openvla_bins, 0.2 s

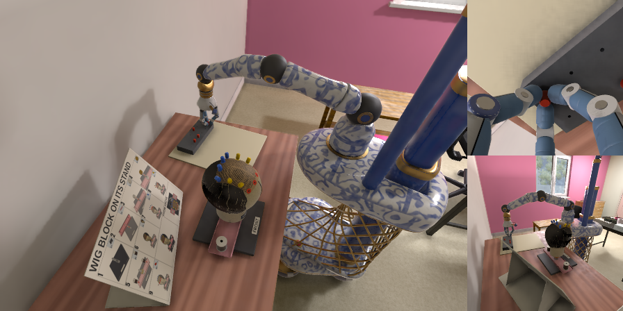R -124 -165 1238, -2 70 71, -100 -6 3, 8, tips 0 -12 147, 10 6 147, -11 6 147. Base. Camera 823, 2 -70 -71

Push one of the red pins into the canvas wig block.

128 122 122 128 128 128 0 128 141 120 112 120 116 143 119 116 128 128 128
